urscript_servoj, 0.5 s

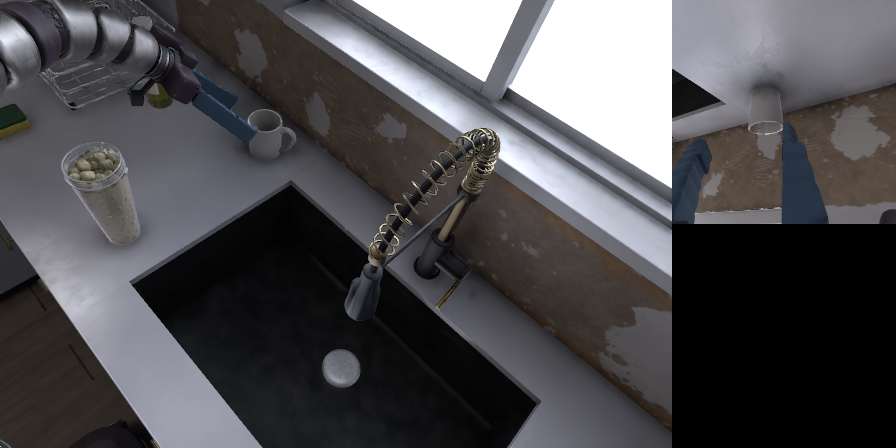R joints -13 21 -13 9 -30 17 66, 829 279 1049, 69 -16 -71, 22 98 -1, 116. Torso joints 228. Camera 372 -404 1714, 48 35 -80, 70 -70 12
servoj([-0.2186, 0.3745, -0.2287, 0.1600, -0.5256, 0.2951, 1.1451])
rq_move(0)
set_torso([0.228])

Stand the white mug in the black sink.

servoj([-0.1893, 0.4528, -0.2179, 0.0973, -0.6177, 0.3051, 1.1245])
